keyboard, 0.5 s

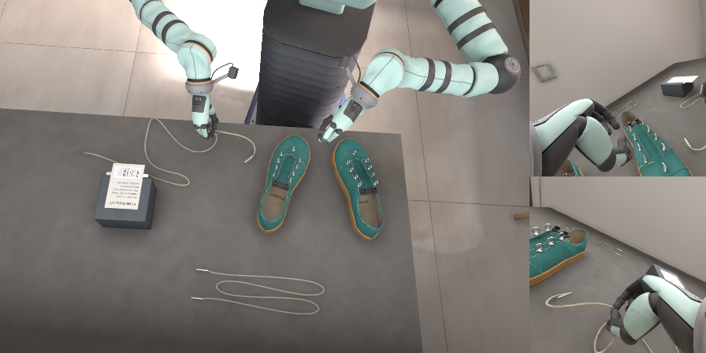R -74 944 515, 30 95 -10, -31 0 -95, 0, tips 15 31 91, 16 43 92, 5 37 57. L 178 843 463, -50 86 -7, 31 26 92, 7, tips 14 -26 91, 15 -53 92, 6 -37 62. Base. Camera 1014, 6 92 39, 100 -6 0

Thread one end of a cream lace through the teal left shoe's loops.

R> a63 f18 s10 thumb 0 0 -1
